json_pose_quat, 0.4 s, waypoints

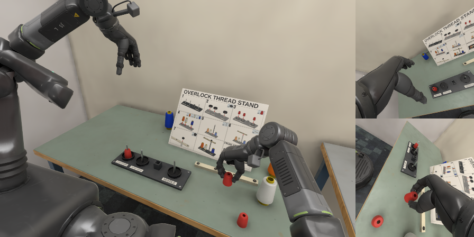R 458 -388 861, 0 0 -100, 37 93 0, 21, tips 15 28 124, 24 64 125, 7 62 125, -10 42 56, -22 42 51. L 517 -6 1180, 0 0 -100, -100 0 0, 96, tips 15 12 123, 21 -106 124, 4 -106 125, -13 -107 122, -28 -104 102. Base. Camera -48 -371 1333, 84 28 -47, 32 -95 1
{"right": {"position": [0.458, -0.388, 0.861], "rotation": [0.001, 0.191, 0.982, -0.001], "gripper": 0.021, "thumb": [0.015, 0.028, 0.124], "index": [0.024, 0.064, 0.125], "middle": [0.007, 0.062, 0.125], "ring": [-0.010, 0.042, 0.056], "little": [-0.022, 0.042, 0.051]}, "left": {"position": [0.517, -0.006, 1.180], "rotation": [0.000, 0.707, -0.707, -0.002], "gripper": 0.096, "thumb": [0.015, 0.012, 0.123], "index": [0.021, -0.106, 0.124], "middle": [0.004, -0.106, 0.125], "ring": [-0.013, -0.107, 0.122], "little": [-0.028, -0.104, 0.102]}, "base": [0.000, 0.000, 0.000]}

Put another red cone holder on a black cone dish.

{"right": {"position": [0.496, -0.242, 0.871], "rotation": [0.001, 0.149, 0.989, -0.001], "gripper": 0.006, "thumb": [0.017, 0.049, 0.117], "index": [0.022, 0.054, 0.122], "middle": [0.006, 0.052, 0.121], "ring": [-0.011, 0.042, 0.057]}, "left": {"rotation": [0.000, 0.707, -0.707, -0.001]}}
